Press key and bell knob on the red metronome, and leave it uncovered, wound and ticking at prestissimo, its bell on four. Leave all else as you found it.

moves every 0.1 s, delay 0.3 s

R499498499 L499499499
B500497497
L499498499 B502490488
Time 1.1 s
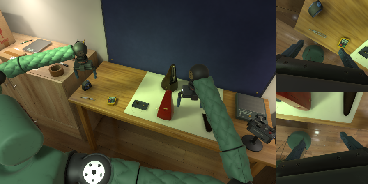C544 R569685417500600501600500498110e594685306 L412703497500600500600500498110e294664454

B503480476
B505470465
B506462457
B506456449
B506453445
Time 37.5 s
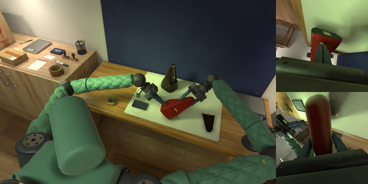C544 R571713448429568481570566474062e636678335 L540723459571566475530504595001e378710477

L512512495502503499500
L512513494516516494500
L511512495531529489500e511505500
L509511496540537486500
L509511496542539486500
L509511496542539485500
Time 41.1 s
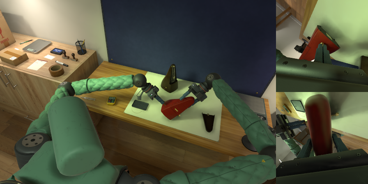C544 R572713448430569481572565474062e636678335 L542724458571565474501536593001e380712477

L495499500
L494498501
L496496500498498502500
L497496499485485506500
R494509498 L497497499469470511500e501496501
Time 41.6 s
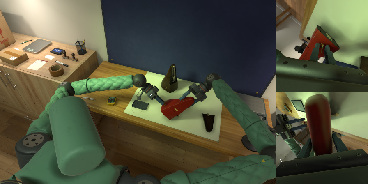C544 R571713448429568481570567474062e636678335 L541724458571566474501536593029e379712476

L498499500461463514500
L499499501459461516500
L500500500459462516500
L499499499459462515500
L498499499460462515500e501500500
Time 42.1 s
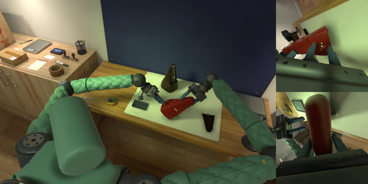C544 R571713448430569481571566474062e636678335 L540723458570566474459567561036e378710477

L498499500459460515500
L499499500458460515500
L499500499458461515500e503501500
L499499500459462515500
L499499500459461516500
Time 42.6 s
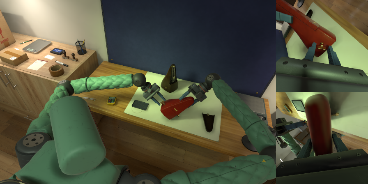C544 R571713448429568481571566474062e636678335 L540723458570567474429562466036e378709477

L499500499459461515500e502498501
L499499499458461515500
L499499500458461515500
L499498500459461515500
L499498499460462515500e503496501
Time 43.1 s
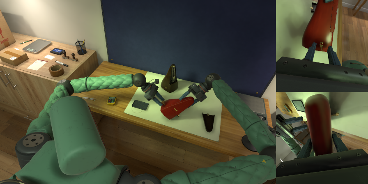C544 R571713448429568481571566474062e636678335 L540723458570566474470495405036e378708477

L499499499458461515500
L499499500458461515500
L499500500458461516500
L499499500459462515500e503496501
L499499499459461515500
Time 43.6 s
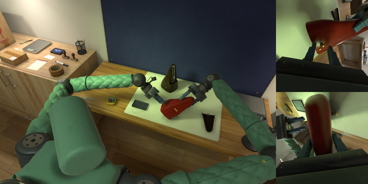C544 R571713448429568481570566474062e636678335 L540723458571566474540432438036e377706478

L499499499459461515500
L499498500459461515500
L499499500459461515500e502496501
L499499500459461515500
L499499500458461516500
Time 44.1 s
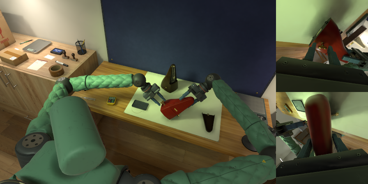C544 R571713448429568481570566474062e636678335 L540723458571566474571437533036e377704478

L499499500461464514500
L499499500475476509500
hold
hold
hold
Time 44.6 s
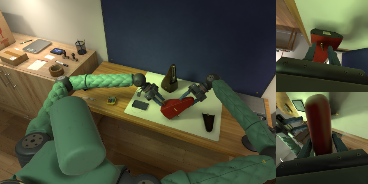C544 R571713448429568481570566474062e636678335 L540723459570566474534501594036e377702478

L499498499500500500464
hold
hold
hold
hold
hold
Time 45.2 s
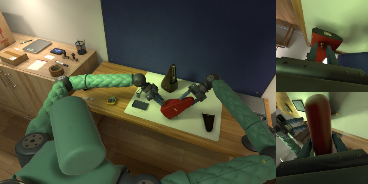C544 R571713448429568481570566474062e636678335 L540723458570566474530505595017e377702478

L502503498
L509509495e514506500
L512512494509509497500e516507500
L512513494524523491500e514509500
L511512495536535487500
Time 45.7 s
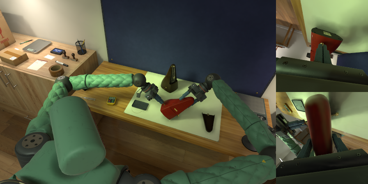C544 R571713448429568481571566475062e636678335 L540723459571566475530504595001e377702478

L510511495541539485500
L510511495541539485500
L509512494541539485500e511510499
L509512494541539486500
L510512494542539485500
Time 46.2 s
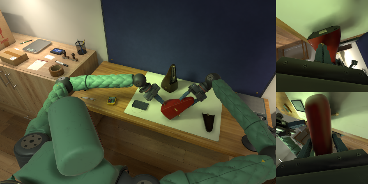C544 R571713448430569481571565474062e636678335 L541723458571566474565453560001e378703478

L510512494542540485500
L510512494542540485500e512510499
L510512494543540485500e511506500
L510511494541539485500
L510511494542539486500
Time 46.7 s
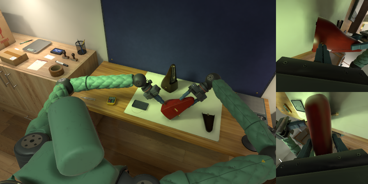C544 R571713448430569481571565474062e636678335 L541724458571566474556425465001e378706478

L510511494541539486500
L509512494541539485500e511508499
L509512494542540485500
L509512494542539485500
L509512494542539485500
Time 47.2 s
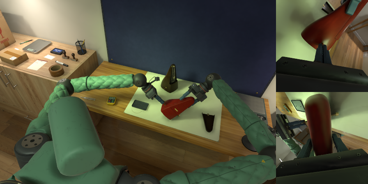C544 R571713448430569481571566474062e636678335 L541723459570566474492471405001e379707478

L509512494542539486500e512508499
L509512494542539486500e512505500
L509511494542539486500e511505500
L509511494542540485500e510506500
L509511494542539486500
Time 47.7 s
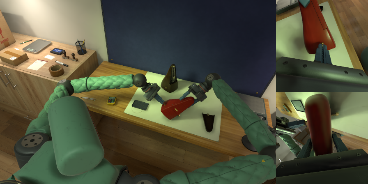C544 R571713448430569481572565475062e636678335 L541724458571566474435545439001e379708477

L509512494543540485500
L509512494542539486500
L509512495541538486500
L509511495542540485500e511507499
L509511495542540485500e511506499
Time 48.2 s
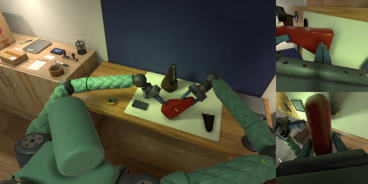C544 R571713448430569481572565475062e636678335 L541724458571566474443575534001e379708477

L509511494533531488500e509504500
L509511494517515494500e509505500
L509511494506505499500e511508499
Le511508499
hold
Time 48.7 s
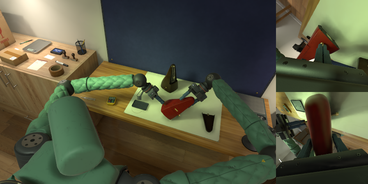C544 R571713448430569481572565475062e636678335 L541724458571566474499538593001e379709477

hold
L501505497500500501535
L496499500
L495498500
L496497499497497501500
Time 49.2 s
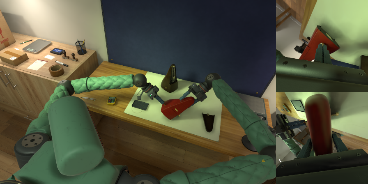C544 R571713448430569481572565475062e636678335 L541724458571566474501535594001e379709477

L496497499484484506500
L497498500469470511500e502499500
L498499500462464514500
L499499500460462515500e503498501
L500499500459461515500
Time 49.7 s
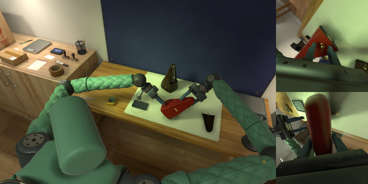C544 R571713448429568482570566474062e636678334 L540723458570567475485549586036e378709477

L500499500459461515500e503497501
L499499499458461515500
L498499499459461515500
L498500499459462515500e503500500
L499499500459462515500
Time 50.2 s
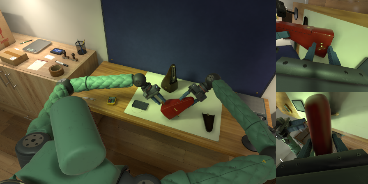C544 R571713448429568481571566474062e636678335 L540723459570567474432573506036e377707478

L499499500458461516500
L499499499459461516500e503498501
L499499500459461515500
L499499500459461515500e502496501
L499499500459462515500
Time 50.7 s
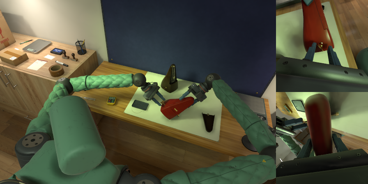C544 R571713448429568481571566474062e636678335 L540723458570567473446525420036e377705478

L499498499460462515500
L499500499459461515500e501496501
L499499500458460515500
L499498500459461515500
L499499500459462515500
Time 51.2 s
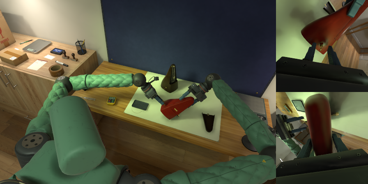C544 R571713448429568481571566474062e636678335 L540723458570566474513452413036e377702478

L499499500459462515500e502495501
L498499500459461515500
L499498499459461515500
L499499499459462515500e503496501
L499499500459462515500
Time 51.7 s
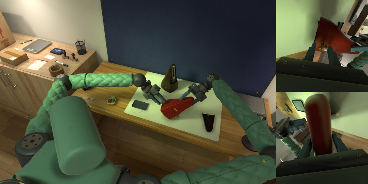C544 R571713448429568481571566474062e636678335 L540723459570566474567426494036e376699479

L499499500459461515500
L499500500459461515500e503493501
L499499500462464514500
L499498500476477509500
L499499499490491504500
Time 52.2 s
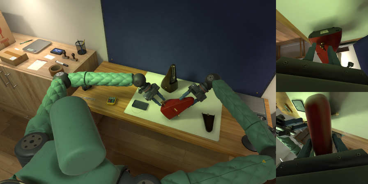C544 R571713448429568481570566474062e636678335 L540723458571566474554474580036e376695479

L499499499
L499499499500500500500
hold
hold
L499499500500500500464
hold
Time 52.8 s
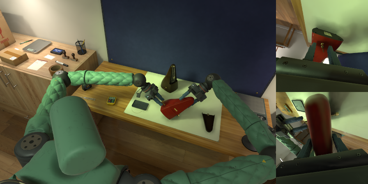C544 R571713448429568481570566474062e636678335 L540723458570566474530505595036e376692480

hold
hold
hold
hold
L500500498
L506506496
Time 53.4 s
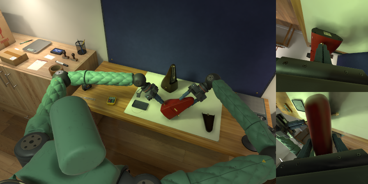C544 R571713448429568481571566475062e636678335 L540723459570566474530505595001e376692480

L512511494503503499500
L513512493516516494500
L511512494531530488500e513514500
L510511495539537485500
L509511495541539485500
L509511494541539485500
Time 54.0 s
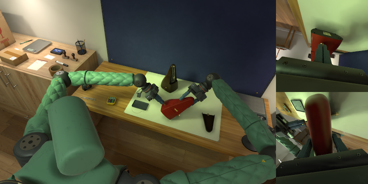C544 R571713448431570481572565475062e636678335 L541724458570566475538495592001e377693480

L510511494542540485500e512515499
L509511494541539485500e513513499
L509511494542541485500e513514499
L509511493542540485500e513515499
L509511493542539485500e512513499
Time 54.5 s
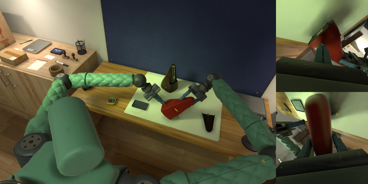C544 R571713448430569481572565475062e636678335 L541724459571566475570434525001e377697479

L509511493541539486500e513514499
L509511494542540486500e513514499
L509511494542540486500e514513499
L509512494541540486500e513512499
L509512494542541486500e512509500
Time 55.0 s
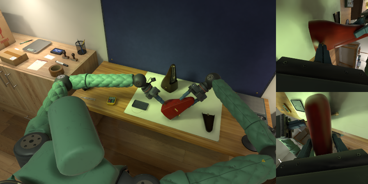C544 R571713448431569481572565475062e636678335 L541724458571566475535436432001e378700479

L509512494542540485500e513511499
L509512494541539486500e511511499
L509512494541539486500e512510499
L509512494542540486500e512508500
L509512494542539486500
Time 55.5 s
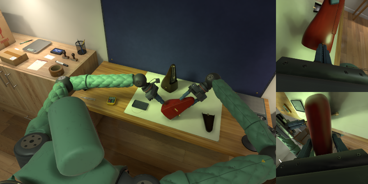C544 R571713448431569481572565474062e636678335 L542724459571566474464503407001e378703478

L509512494542539486500
L509512494542539486500
L509512494543540485500e511508499
L509512494542539486500e511508499
L509511495542539486500e511506500
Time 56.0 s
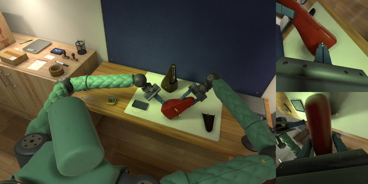C544 R571713448431569481572565474062e636678335 L542724458571566474429566474001e379705478

L509511495542540485500e512510499
L509511495542540485500e510509499
L509511494539536486500e510508499
L509511494527524491500
L509511494511510497500
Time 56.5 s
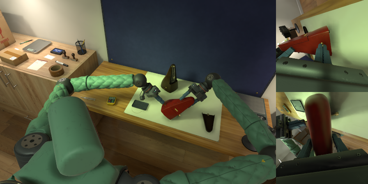C544 R571713448431569481572565474062e636678335 L542724458571566474465564568001e379706478

hold
hold
L501504497500500500535
L495499499
L495497500
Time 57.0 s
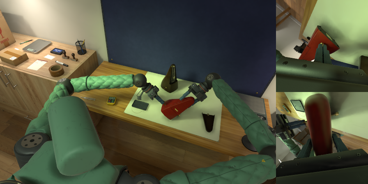C544 R572713448431569481572565475062e636678335 L542724458571566475500536593001e379706478

L495493500498498501500
L496496499484485506500
L497498500469471512500e501497501
L499500500461462515500
L500499500460461515500
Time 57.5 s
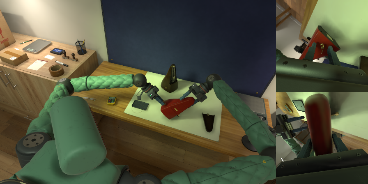C544 R571713448428567482570567474062e636678334 L541723458570566474499537593036e378706478

L499499500458461515500e503500500
L498499500459462515500
L498499500459461515500
L499500499460462515500e503497501
L499500500458461515500
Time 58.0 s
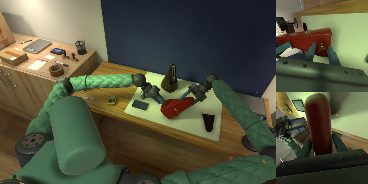C544 R571713448429568481570566474062e636678335 L540723458570567474443574535036e377704478

L499499500459462515500
L499499500459461516500e503496501
L499498499459461516500
L499498499460462515500e503495501
L499500499460462515500
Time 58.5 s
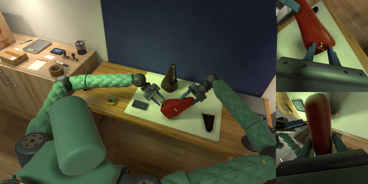C544 R571713448429568481570566474062e636678335 L540723458570566474434546440036e376702478

L499499500458461515500e502494501
L499499500459461515500
L499499500459461515500
L499499499459461515500
L499499500459462515500e502494501
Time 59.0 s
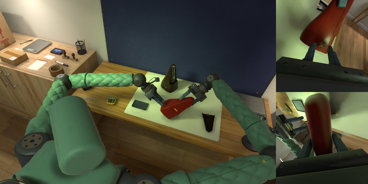C544 R571713448429568481570566474062e636678335 L540723458570566473491472405036e376698479

L499499500459461515500
L499499500459461515500
L498499499459461515500e503492501
L498499500459462515500
L499498500459462515500e504491501
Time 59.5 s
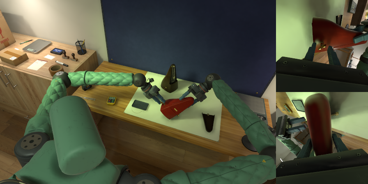C544 R571713448429568481570566474062e636678335 L540723459570566474556426464036e376693479

L499499499459462515500
L499499499459461515500e504488501
L499499499460462515500
L499499500462464514500
L499499500475476509500
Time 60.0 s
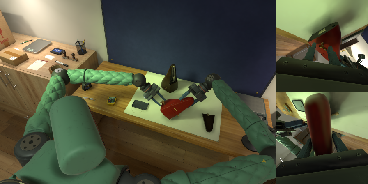C544 R571713448429568481570566474062e636678335 L540723458570566474565454560036e375687480

L499499500490490504500
hold
hold
L499499499501501499464
hold
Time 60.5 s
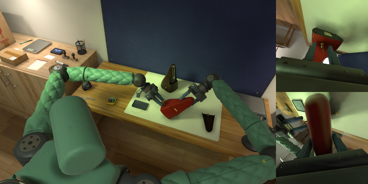C544 R571713448429568481570566474062e636678335 L540723459570566475530505595036e375682480

L499499500500500500500
hold
L500500498
L507506495e512505501
L513512493503503499500e518507502
